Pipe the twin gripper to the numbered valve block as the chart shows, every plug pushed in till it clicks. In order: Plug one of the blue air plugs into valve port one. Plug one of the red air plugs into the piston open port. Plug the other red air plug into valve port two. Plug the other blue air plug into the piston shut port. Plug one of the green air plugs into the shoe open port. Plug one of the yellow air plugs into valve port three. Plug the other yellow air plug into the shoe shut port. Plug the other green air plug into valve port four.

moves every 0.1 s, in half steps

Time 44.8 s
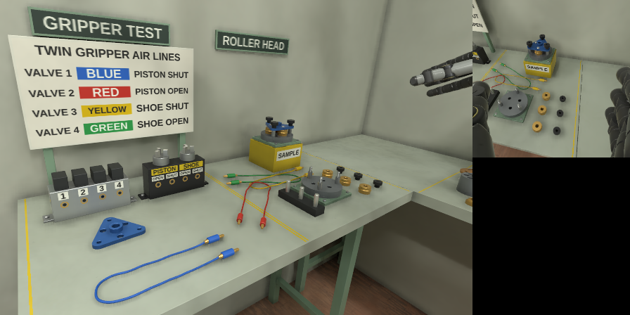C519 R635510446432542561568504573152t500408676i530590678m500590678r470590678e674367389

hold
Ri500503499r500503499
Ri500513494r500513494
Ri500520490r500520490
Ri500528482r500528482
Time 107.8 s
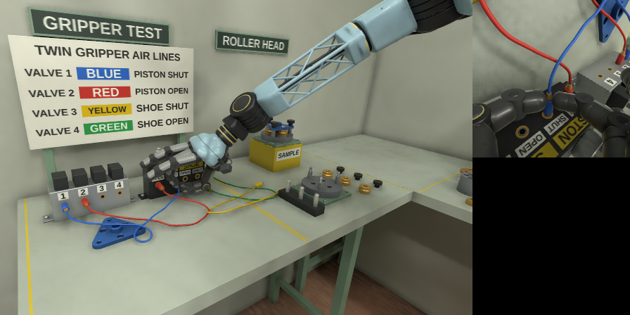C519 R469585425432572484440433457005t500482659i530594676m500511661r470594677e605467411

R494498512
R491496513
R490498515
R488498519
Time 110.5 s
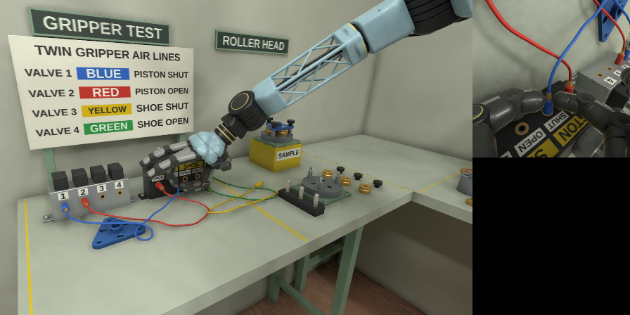C519 R469585426433572482440433456009t500480659i530594676m500512662r470594677e605467411

R531482489t500494499i500517491m500509499r500516491
R541476499500494496500t500491500i500520489m500511499r500520489
R545476512503486490500t500492499i500517490m500510499r500520488
R535482520506478485500t500495500i500513490r500515489
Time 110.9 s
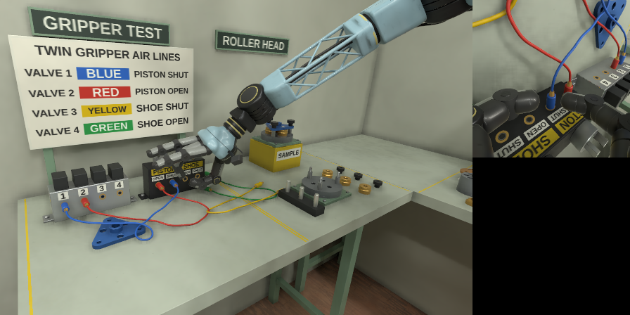C519 R477581426436574480440435453027t500473659i530613666m500523661r470615666e609461412

R522490518507472481500t500499499i500510492
R512494515508468480500i500508494
R512498515509468478500i500505496r500505496
R512498515511468479500
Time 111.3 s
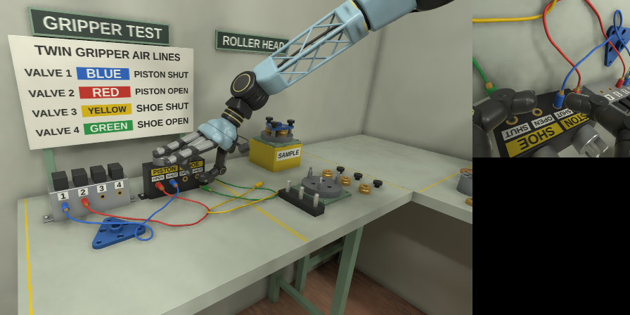C519 R481580429451583473444446437031t500471657i530625657m500526660r470620661e601456411

R511496517513468480500r500505496
R511498517513470480500i500504497
R511498517513470480500
R511498517515470481500i500504496r500501499
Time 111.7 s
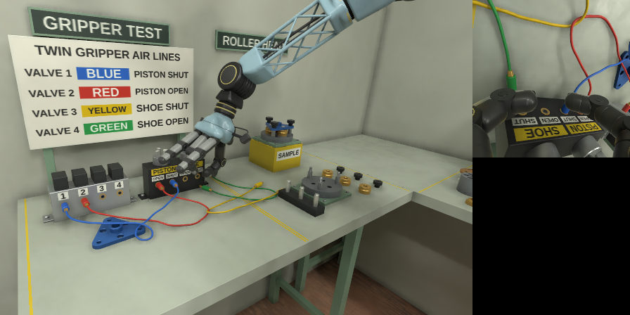C519 R484579432469591472453459422031t500472657i530624658m500526660r470623659e591452408

R511498517517470480500i500501499r500502498
R512500515519470481500
R511500517518470482500
R514502521518470482500r500503497
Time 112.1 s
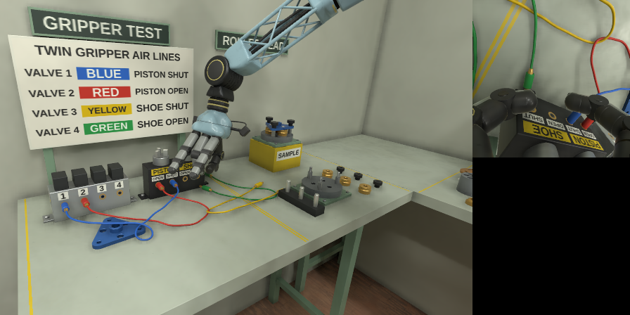C519 R487579436486597478467475409031t500472657i530625657m500526660r470623659e581448405

R517506524517472484500
R513518518514480490500
R512526515508490493500
R507520508
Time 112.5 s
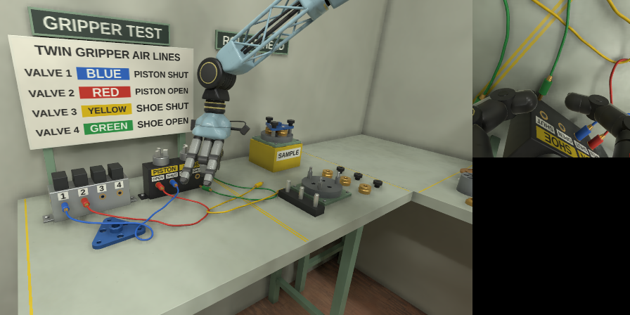C519 R490583440496599486479485403031t500472657i530625657m500526660r470623659e575448403

R504508505
hold
hold
R498512499499504502500t500501501m500499500r500502498
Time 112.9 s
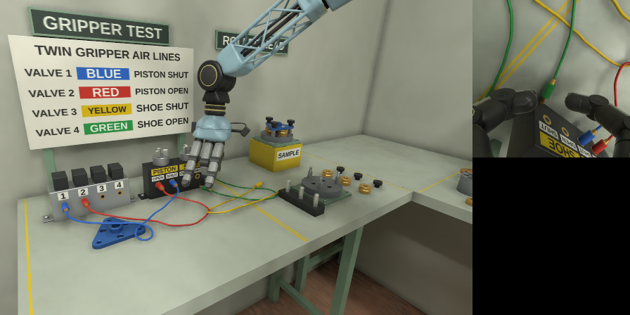C519 R491584441497599486479486403031t500472657i530625657m500526660r470623659e575449403

R497524496497508501500t500502500i500498502m500497499r500501499
R500532496496508500500t500501500i500499500m500499500r500502498
R498530495496506500500i500500499r500504496e503532504
R500530496497504501500i500501499
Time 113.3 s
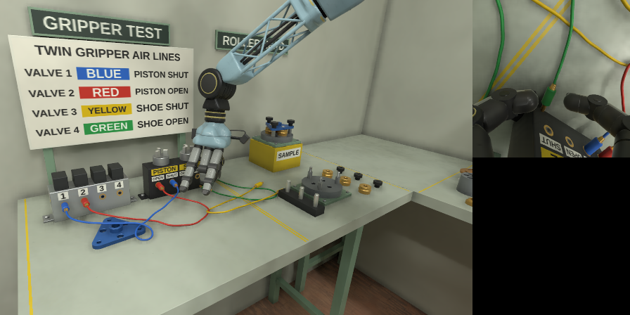C519 R490589440496599484475483405029t500473658i530623658m500525660r470621660e575454403

R503526495
R497520496
R495516497
hold
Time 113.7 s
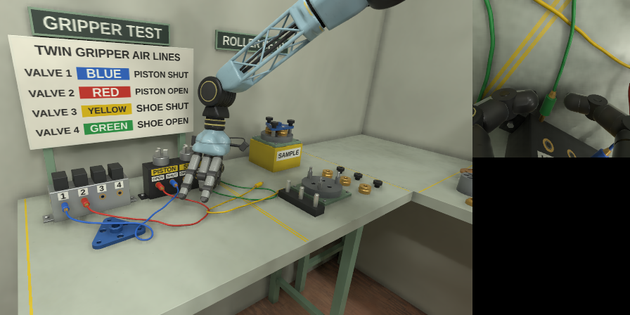C519 R490594439495599483474483405028t500473657i530625657m500525660r470622660e574458404

hold
Rt500499501
Rt500499502
hold
R500500500
R501498498t500500501m500498500r500503497
Rt500504501m500495500
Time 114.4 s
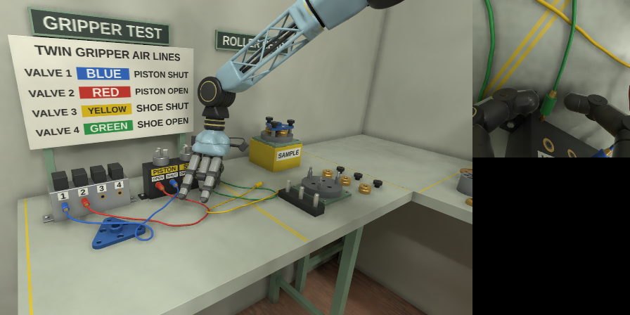C519 R490594439495599484474483405028t500474658i530625657m500525660r470622660e574458403

Rm500495500
Rt500504500m500495500
Rt500504500m500495500
Rm500495500
